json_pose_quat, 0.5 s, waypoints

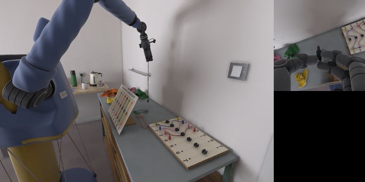R 775 205 493, 29 18 -94, -10 -97 -22, 1, tips 0 -15 158, 15 13 160, -15 5 159. Base. Camera 519 -889 566, 13 95 -29, 99 -14 -1
{"arm": {"position": [0.775, 0.205, 0.493], "rotation": [0.101, -0.983, 0.066, -0.139], "gripper": 0.001, "thumb": [0.000, -0.015, 0.158], "index": [0.015, 0.013, 0.160], "middle": [-0.015, 0.005, 0.159]}, "base": [0.000, 0.000, 0.000]}

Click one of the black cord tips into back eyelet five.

{"arm": {"position": [0.726, 0.012, 0.493], "rotation": [0.069, -0.982, -0.002, -0.178], "gripper": 0.000, "thumb": [0.000, -0.013, 0.157], "index": [0.015, 0.011, 0.159]}}
